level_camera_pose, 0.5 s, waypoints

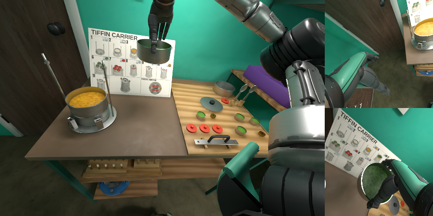R -18 116 474, 0 100 0, -8 0 100, 96, tips 15 -23 117, 22 114 119, 4 114 121, -12 112 118, -28 107 101. L -398 146 59, 0 100 0, 56 0 -83, 96, tips 15 12 123, 21 -106 124, 4 -106 125, -13 -107 122, -28 -104 102. Base. Head -35 29. Camera 392, 10 66 75, 99 -15 0
R496529369500600500492500600096t500500500i500500500m500500500r500500500l500500500 L400536265500600500556500417096t500500500i500500500m500500500r500500500l500500500 B500500500 E500500

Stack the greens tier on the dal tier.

R470522353500600499492501600096t498512504i498488504m501491502r501495502 E501500
